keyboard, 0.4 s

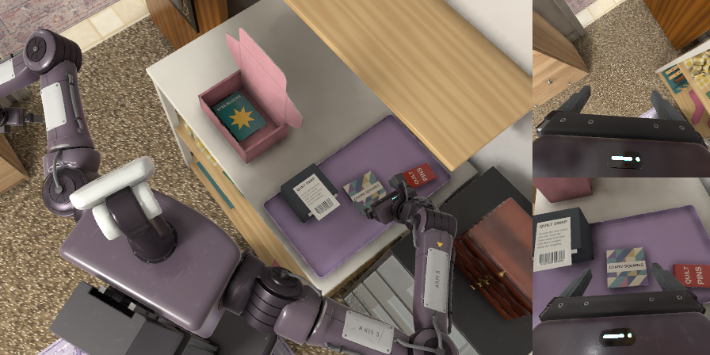R 292 1225 443, -33 76 56, 86 0 51, 110. L -726 1219 677, -6 90 42, 100 7 0, 110. Base. Camera 1312, 0 93 37, 100 0 0

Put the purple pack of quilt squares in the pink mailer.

R> d13 f9 s5 k2 l1
